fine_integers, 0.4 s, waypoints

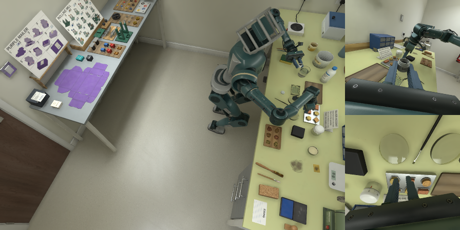R 503 -205 870, 26 -2 -97, -25 96 -8, 19. L 401 85 975, 43 -90 -6, -90 -43 0, 24. Base. Camera -57 -1132 2184, -22 42 -88, 94 32 -8
50311,-20544,87006,-3833,28602,-761,1874,40100,8539,97535,15794,-9988,14914,2436,0,0,0

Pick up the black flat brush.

44793,-17136,86065,750,25903,-1290,1375,40099,8526,97517,15803,-9986,14917,12,7,16,0
